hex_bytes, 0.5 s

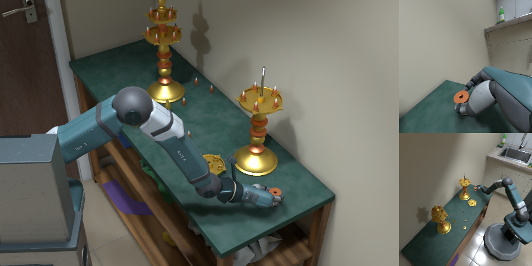R 234 1208 1139, 57 53 63, 74 0 -68, 18, tips 15 23 124, 16 68 126, 6 44 72. Base. Camera 1253, 0 65 76, 100 0 0

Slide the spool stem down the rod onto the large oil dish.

8FE7F8770800800800F7D7F88117FB8007E67FA8018017CE800800800
